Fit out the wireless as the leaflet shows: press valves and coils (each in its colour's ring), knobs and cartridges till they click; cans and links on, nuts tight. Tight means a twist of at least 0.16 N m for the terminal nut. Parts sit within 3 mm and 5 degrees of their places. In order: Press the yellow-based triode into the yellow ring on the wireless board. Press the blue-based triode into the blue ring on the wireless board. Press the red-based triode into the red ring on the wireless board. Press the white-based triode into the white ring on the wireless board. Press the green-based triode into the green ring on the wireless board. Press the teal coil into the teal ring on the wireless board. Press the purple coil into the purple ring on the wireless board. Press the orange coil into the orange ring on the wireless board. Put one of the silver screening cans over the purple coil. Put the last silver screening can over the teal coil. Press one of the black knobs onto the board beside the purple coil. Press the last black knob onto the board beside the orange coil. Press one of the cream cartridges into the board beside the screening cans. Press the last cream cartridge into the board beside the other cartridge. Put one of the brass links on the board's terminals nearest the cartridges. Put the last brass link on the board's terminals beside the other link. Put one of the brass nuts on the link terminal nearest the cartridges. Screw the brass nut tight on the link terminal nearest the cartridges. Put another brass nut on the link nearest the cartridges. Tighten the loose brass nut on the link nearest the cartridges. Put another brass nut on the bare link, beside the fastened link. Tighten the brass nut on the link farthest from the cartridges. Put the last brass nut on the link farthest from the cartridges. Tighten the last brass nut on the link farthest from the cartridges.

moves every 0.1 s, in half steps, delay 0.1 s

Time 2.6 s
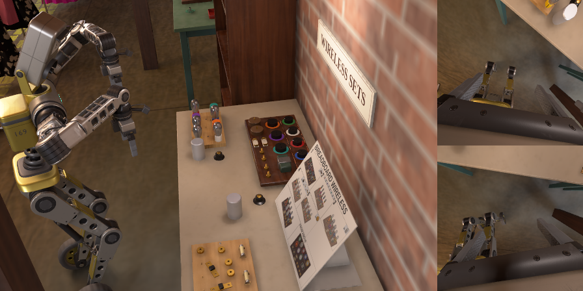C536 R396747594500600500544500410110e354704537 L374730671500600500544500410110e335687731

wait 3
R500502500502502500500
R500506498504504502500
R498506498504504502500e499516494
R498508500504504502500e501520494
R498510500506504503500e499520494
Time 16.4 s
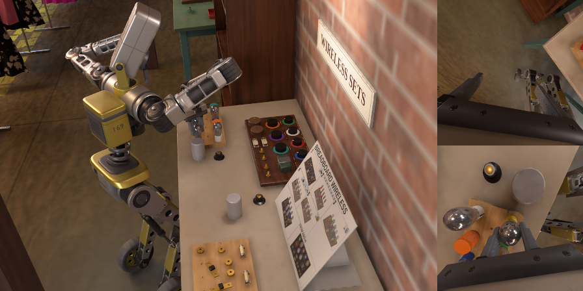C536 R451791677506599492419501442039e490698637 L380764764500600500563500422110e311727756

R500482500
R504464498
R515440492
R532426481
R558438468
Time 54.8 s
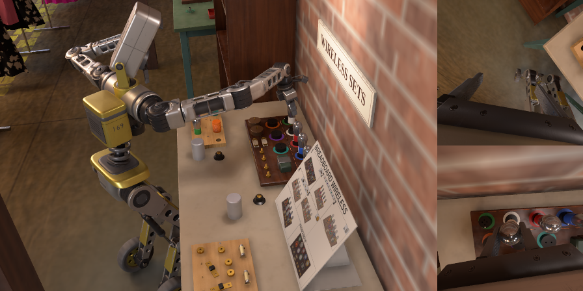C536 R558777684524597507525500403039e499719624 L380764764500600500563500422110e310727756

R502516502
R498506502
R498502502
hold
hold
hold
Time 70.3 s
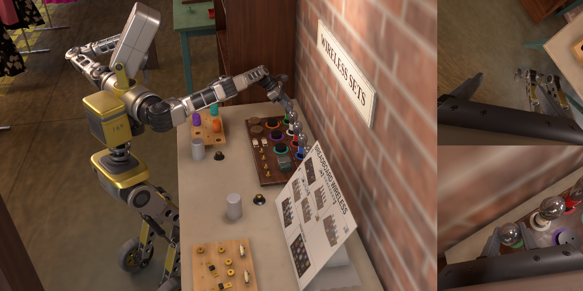C536 R558784706561578484473501404039e486727656 L380764764500600500563500422110e311727756

hold
hold
R500500500
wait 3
R500500500500500500514
hold
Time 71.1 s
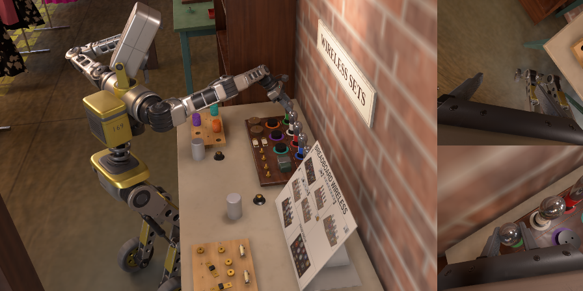C536 R558784706561578484473501404052e486727655 L380764764500600500563500422110e311727756

hold
hold
R500494500
R500478500
R496458504500500500503
R483436506
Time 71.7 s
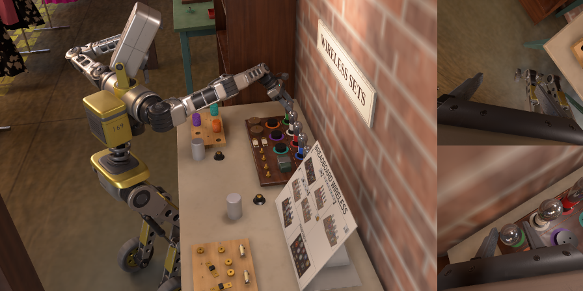C536 R558779706561578484473501404055e487724655 L380764764500600500563500422110e311727756

R461436512500498504500
R431462521503496512500
R410492531504496517500
R404510532504496519500
R400518534504494519500
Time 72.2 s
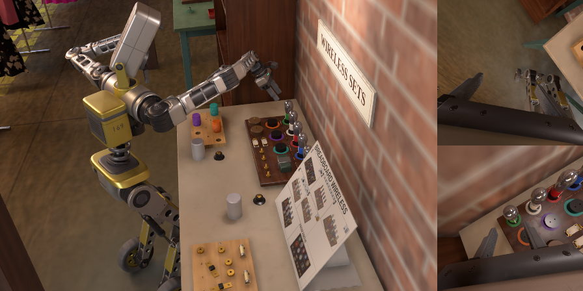C536 R539771712553584488477501403056e487714651 L380764764500600500563500422110e311727756

R400520534504494519500
R402522532502494518500
R402522532502494520500
R400520532504494521500
R400520534504494519500
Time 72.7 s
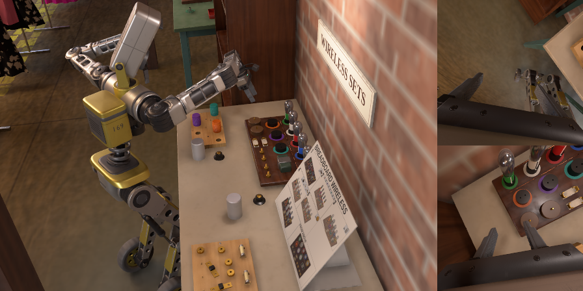C536 R511777721538592493482500402056e486713654 L380764764500600500563500422110e311727756

R402520534502494518500
R402520532502494518500
R400518532502494518500
R400518532502494520500
R406518530502494518500
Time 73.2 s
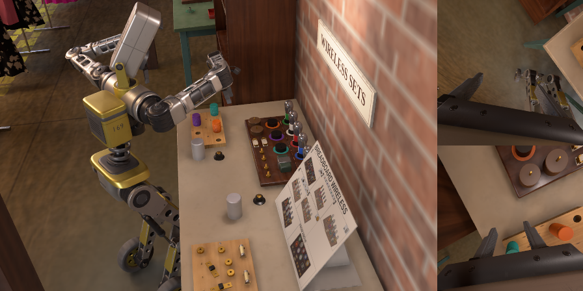C536 R481782731519598497489499401056e480717661 L380764764500600500563500422110e311727756

R419516528502494516500
R433512521502496514500
R456508513501498508500
R475504507500498504500
R490502503
